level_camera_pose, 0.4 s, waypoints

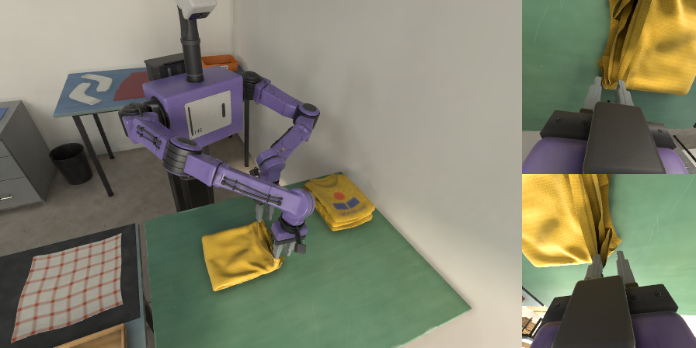R 91 722 487, -12 99 -5, 93 13 35, 28. L 36 723 630, -6 98 -21, -92 -14 -36, 28. Base. Camera 789, 2 64 77, 100 -4 0
R523681372488599495593513535028 L509681407494598479408486464028 B500500500

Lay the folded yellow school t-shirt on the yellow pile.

R523664372497600499593503536028 L510664408503598483407496464028
